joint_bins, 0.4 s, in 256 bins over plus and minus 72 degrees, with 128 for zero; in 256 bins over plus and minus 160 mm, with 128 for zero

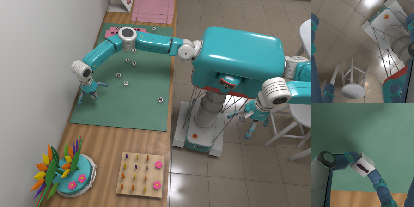R joints 32 99 -32 63 -78 90 99, 361 -719 81, 1 1 -100, 52 85 1, 22, tips 0 -16 123, 90 0 113, 0 19 123, -90 0 113. L joints 124 38 -78 83 -58 97 -16, 417 34 271, 0 0 -100, 0 -100 0, 126, tips 0 73 123, 73 0 123, 0 -73 123, -73 0 123. Torso joints 337. Base. Camera 845 -263 983, -50 -11 -86, -24 97 2

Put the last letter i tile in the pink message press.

107 170 83 152 188 86 113 15 128 128 128 128 128 128 128 128 128 128 128 128 128 128 128 128 128 128 128 255 128 128 128 128 128 128 128 128 128 128 128 128 127 128 128 128
